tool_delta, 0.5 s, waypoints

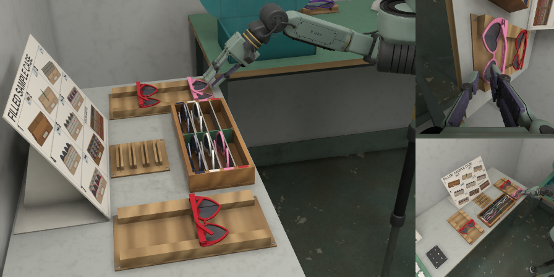R -7 653 1396, -72 68 -14, -67 -73 -12, 22. Base. Camera 693, -2 52 85, 100 3 0

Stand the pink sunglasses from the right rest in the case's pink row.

R500505517499500500478 B500500500
